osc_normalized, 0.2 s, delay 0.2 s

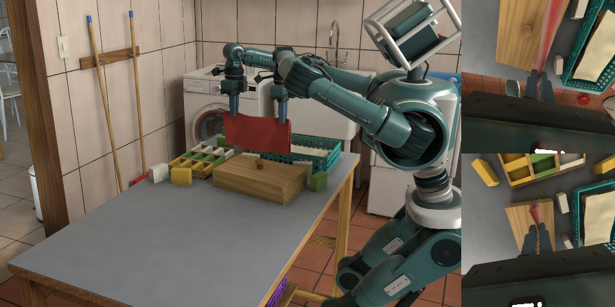R 591 -130 243, 1 0 -100, -25 -97 0, 6. L 414 -85 241, -1 -1 -100, -24 -97 1, 6. Base. Camera 225 1438 693, 22 -91 -35, -97 -23 -1

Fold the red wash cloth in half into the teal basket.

[0.000, 0.000, 0.000, 0.000, 0.000, 0.000, 0.87, 0.000, 0.000, 0.000, 0.000, 0.000, 0.000, 0.87, -0.101, -0.203, 0.005]
